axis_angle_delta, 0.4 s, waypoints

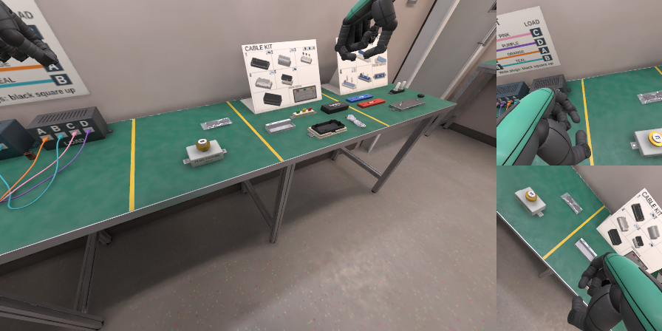R 623 -238 310, -23 -17 -96, 76 58 -29, 5, tips 17 32 107, 18 61 108, 6 43 74, -10 40 66, -22 39 60. L 544 337 322, 27 -33 -90, -77 -63 0, 4, tips 18 -33 107, 18 -61 108, 6 -44 74, -10 -40 66, -22 -39 60. Base. Head 0 29. Camera 195 0 401, 74 0 -68, 0 -100 0

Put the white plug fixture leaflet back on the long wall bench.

right position: 0.1 0.0 -0.1; rotation: -0.74 0.67 0.09 0.1; gripper: 0.4; thumb: 0.0 0.0 0.0; index: 0.0 0.0 0.0; middle: 0.0 0.0 0.0; ring: 0.0 0.0 0.0; little: 0.0 0.0 -0.1
left position: 0.1 0.0 -0.1; gripper: 0.5; thumb: 0.0 0.0 0.0; index: 0.0 0.0 0.0; middle: 0.0 0.0 0.0; ring: 0.0 0.0 0.0; little: 0.0 0.0 0.0
base: -8.1 4.4 -9.9
